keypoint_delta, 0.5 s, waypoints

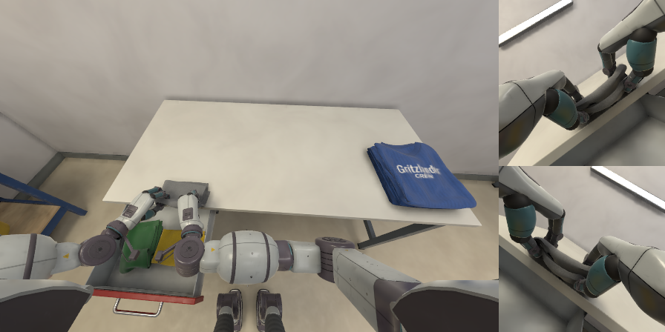R -232 653 275, -11 82 56, -15 -57 81, 5, tips 22 41 154, 30 66 155, 7 65 155. L -359 654 281, 18 82 54, -25 57 -78, 6, tips 23 -46 153, 30 -73 154, 6 -72 155. Base. Head 0 55. Camera 1489, 0 82 57, 100 0 0

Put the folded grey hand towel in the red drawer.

R501502495509530459493471542t499474500i500533500m498535499 L500500500501496504499503495t503466485i499521492m501514494 B500500500
